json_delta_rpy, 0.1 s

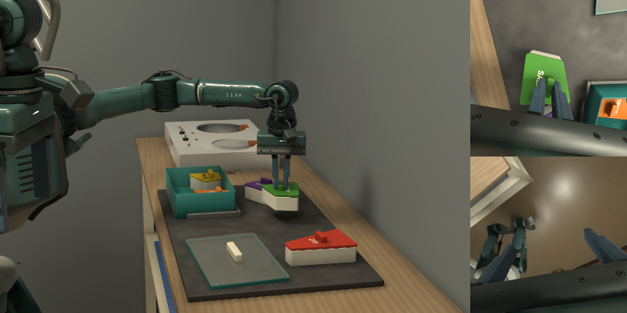R 291 -442 334, 0 0 -100, 0 -100 0, 110. L 520 416 104, 1 0 -100, -100 -8 -1, 11. Base. Camera 643 -1170 603, -14 95 -26, 99 15 0

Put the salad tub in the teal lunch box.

{"left": {"position": {"x": -11.8, "y": 6.1, "z": 13.0}, "rotation": {"roll": -0.1, "pitch": 0.2, "yaw": -7.3}, "grip": 0.00}}
